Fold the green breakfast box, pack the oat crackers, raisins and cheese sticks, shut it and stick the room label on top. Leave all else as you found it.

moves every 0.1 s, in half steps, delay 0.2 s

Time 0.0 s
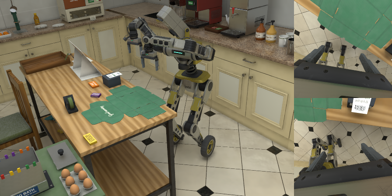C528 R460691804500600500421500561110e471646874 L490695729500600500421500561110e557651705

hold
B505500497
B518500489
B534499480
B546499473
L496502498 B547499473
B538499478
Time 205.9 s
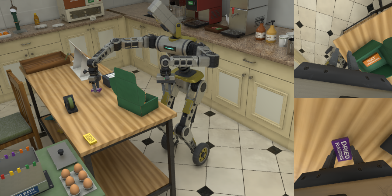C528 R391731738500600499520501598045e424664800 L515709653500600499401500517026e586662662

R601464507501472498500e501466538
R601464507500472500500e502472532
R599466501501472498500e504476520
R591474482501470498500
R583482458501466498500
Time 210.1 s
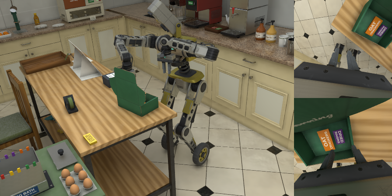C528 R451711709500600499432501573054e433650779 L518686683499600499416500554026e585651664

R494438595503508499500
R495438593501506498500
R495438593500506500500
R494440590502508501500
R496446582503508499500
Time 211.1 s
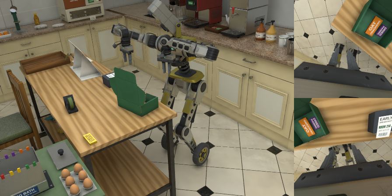C528 R449686746500600499439501579054e429641814 L518687683499600499416500554026e585651664

hold
hold
B499500503
B499500509
B500500517
B501500524
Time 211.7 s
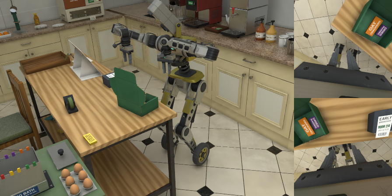C528 R450687745501600500439500579054e429641813 L518687683500600499416500553026e586652664

R501500498 B500500530
R501500498 B500500536
B500500542
L501500498 B500500548
B500500554
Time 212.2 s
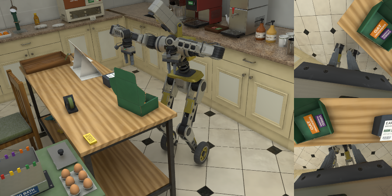C528 R455686733500600500429500571054e426641798 L531687680500600499410500543026e600652670

B500500560
L502500501 B500500564
R501500498 B500500568
B500500572
B500500577
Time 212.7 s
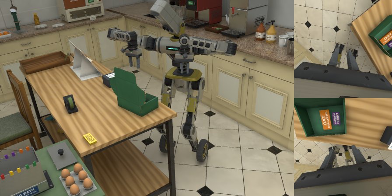C528 R468686714501600500415500553054e425641771 L554687679500600499402500521026e624652684

B500500580
B500500582
B500500583
B500500585
B500500586
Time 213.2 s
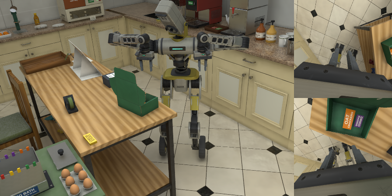C528 R489687696500600500404500529054e434641736 L581687685500600499400500495026e649652711

L502500501 B500500586
B500500586
B500500586
B500500584
B500500582
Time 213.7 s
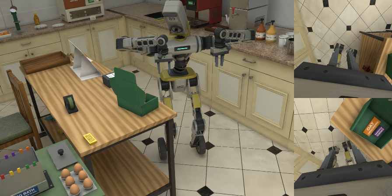C528 R519686682500600500400500497054e455641703 L611687701500600499407500464026e667652747

B500500580
B500500577
B500500573
B500500569
B500500565
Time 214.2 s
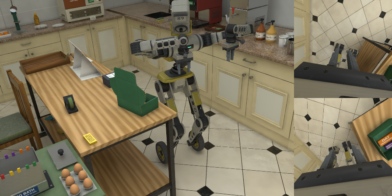C528 R550686678500600500405500468054e482641679 L632687723500600499422500438026e672652784

B500500561
L499500497 B500500556
B500500550
B500500544
B500500538
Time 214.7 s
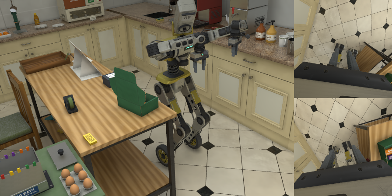C528 R574686682500600500415500447054e506641668 L643687744501600499438500422026e668652810

R498500499 B500500531
B500500525
B500500518
R498500499 L499500497 B500500511
hold
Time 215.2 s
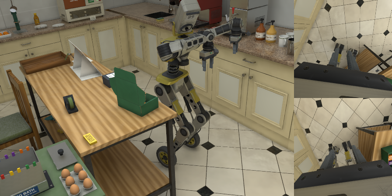C528 R586686686500600500422500437054e518641664 L647687756501600499448500414026e664652824

hold
hold
hold
hold
B502500498
B507500494
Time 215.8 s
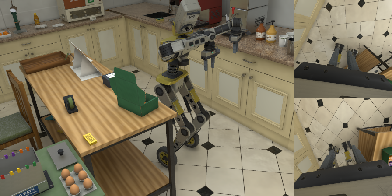C528 R587686686500600500423500437054e519642664 L647687757501600500449500414026e664652824

B512500490
B517500486
B522500482
B527499478
B532499474
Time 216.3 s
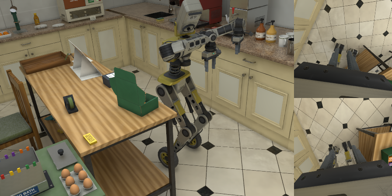C528 R588686679500600500420500441054e519642660 L652686746501600499445500417026e671652814

B536499470
L501500498 B540499466
R498500499 B544498463
B549498460
B553498457
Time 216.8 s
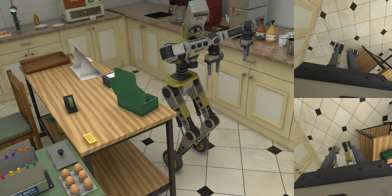C528 R590686660500600500413500451054e519642650 L662686719501600499435500424026e688651786

B556498453
B559497450
L498500499 B562497448
B565497446
B567497444
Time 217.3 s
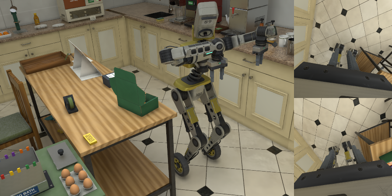C528 R589686631500600500406500467054e517642635 L670687676501600499422500437026e708651739

B569496442
B572496440
B574496439
B575496438
B575495437
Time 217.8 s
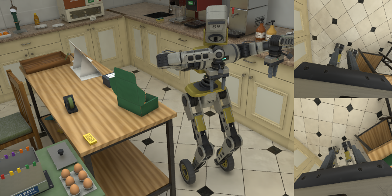C528 R581686601500600500401500487054e512642618 L670687629500600499411500454026e720651678

B576495436
L498500499 B576496436
B576496436
B576496437
B576495437
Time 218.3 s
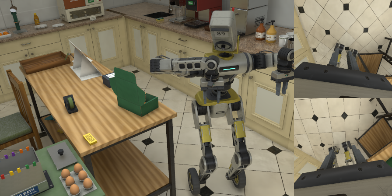C528 R565686568500600500401500510054e501642601 L658687575500600499403500476026e718651610

B574495438
B573496439
B571497440
B569497442
B567496444
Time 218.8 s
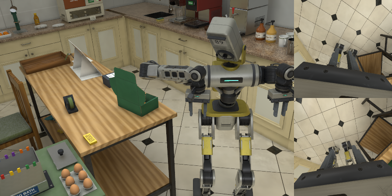C528 R543686541501600500405500533054e488642586 L634687526500600499400500499026e701651546

B565496446
B562497448
B559498451
B555498454
B551498457
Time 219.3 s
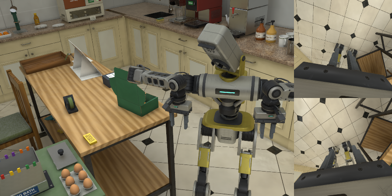C528 R516686520501600500415500552054e474642577 L602687486500600499402500520026e674651496

B548498460
B544499464
B540499467
B535499471
B530499474
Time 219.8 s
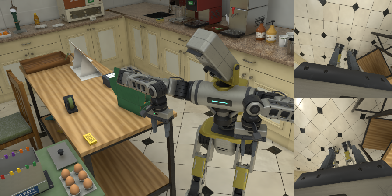C528 R499687510501600500422500562054e462642572 L580687465500600499405500532026e649651463

R500500500 L502500501 B526499478
B521500482
R501500498 B516500487
B511500491
B506500495
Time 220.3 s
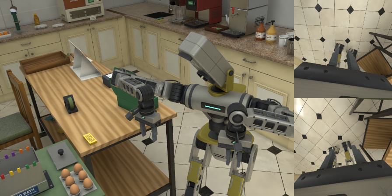C528 R487687506501600500427500568054e456642570 L565687455500600499408500540026e634652447

hold
hold
R469514532500518500525
R435528562500536500500
R418534578500544500500
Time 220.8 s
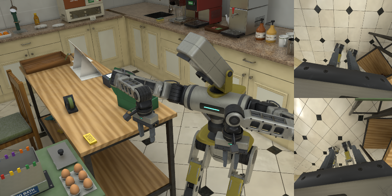C528 R484687508500600500431500572056e455643573 L564687454499600499408500540026e633652445

R421532577500544500500
R421532575500544500500
R421534575502546501500
R421534575502546501500
R421532575502544501500
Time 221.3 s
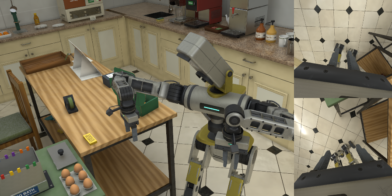C528 R461697530501600500470501595079e453657598 L564687454500600499408500540026e633652445

R421532577500544500500
R421532575500544500500
R421532575502544501500
R421532575501544503500
R421532575501544503500e528534538
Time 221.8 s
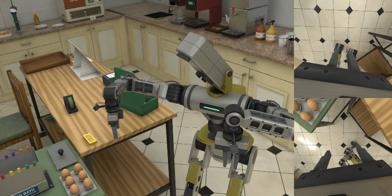C528 R443705549501600500506500600079e460670616 L564687454500600499408500540026e633652445

R421532575502542501500e525534532
R421532575500542500500e518526522
R421532575500544500500
R421534575501544503500
R420532573501544503500
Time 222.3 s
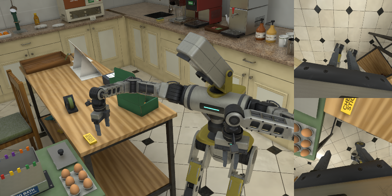C528 R422714570501600500545500589079e466677624 L564687454500600499408500540026e633651445

R420532573501544503500
R422532573500544500500
R427534569500542500500
R434536559501538503500
R456540536501524503500
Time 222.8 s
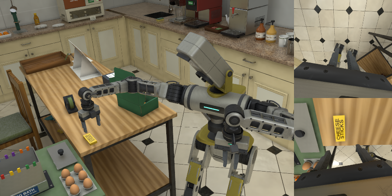C528 R403723590501600499577499564079e465675623 L564687454500600499408500540026e633652445

R480542515
R492530503
R496514500
hold
R499502497
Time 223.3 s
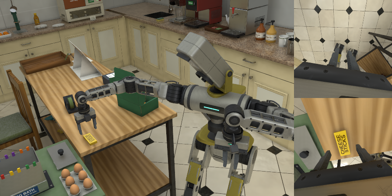C528 R396732595500600500583500556079e464674621 L564687454500600499408500540026e633651445

hold
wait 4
R501500498
hold
hold
hold
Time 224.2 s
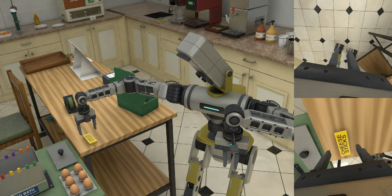C528 R396732595500600500583500556079e463674621 L564687454500600499408500540026e633651445

R500524500
R501546498
R504554497
R504548497
R501538498
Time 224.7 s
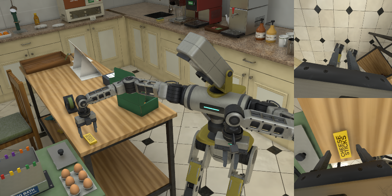C528 R397740595500600500583500556079e463674620 L564687454500600499408500540026e633651445

R500526500
R500514500
hold
hold
hold
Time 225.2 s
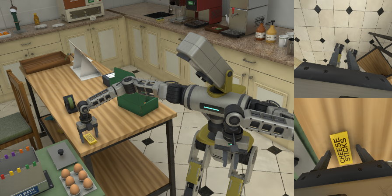C528 R397746594500600500583500556079e462673619 L564687454500600499408500540026e633651445

R500500500500500500463
hold
hold
hold
R500492500500500500496
R500478500
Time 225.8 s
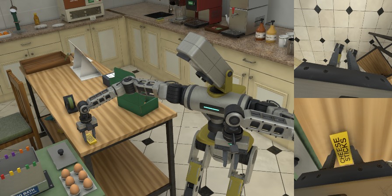C528 R397746594500600500583500556044e462673619 L564687454500600499408500540026e633651445

R500450500
R500414500
R510402489500494500500
R529414472500484500500
R550434451503472499500
